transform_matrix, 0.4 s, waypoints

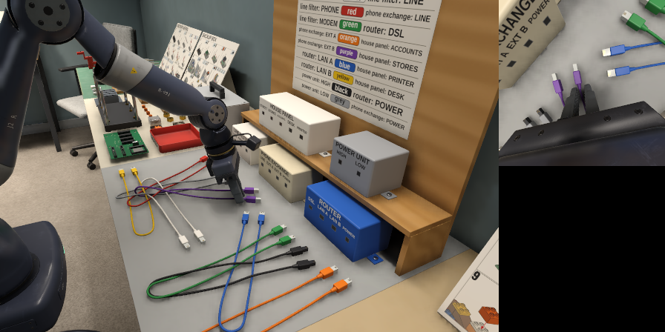R 588 5 19, 27 -15 -95, -46 -89 1, 13. Base. Camera 299 -643 486, 39 79 -48, 90 -44 1
matrix: 0.844 -0.464 0.267 0.588 -0.441 -0.886 -0.146 0.005 0.305 0.006 -0.952 0.019; gripper: 0.013
base: 0.000 0.000 0.000

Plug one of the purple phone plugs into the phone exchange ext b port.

matrix: 0.832 -0.464 0.304 0.600 -0.435 -0.886 -0.161 -0.001 0.344 0.002 -0.939 0.053; gripper: 0.025
